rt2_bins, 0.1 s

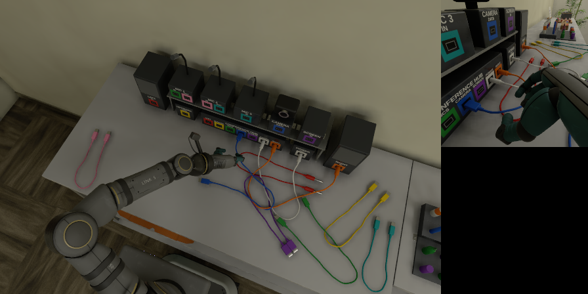R 553 -16 68, 71 3 -70, 4 -100 0, 19, tips 14 17 90, 14 62 92, 5 36 62. Base. Camera 157 -150 1000, 39 17 -91, 37 -93 -1

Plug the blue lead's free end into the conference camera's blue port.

0 124 127 127 128 128 150 195 128 128 128 128 128 128 128 128 128 128 128 128
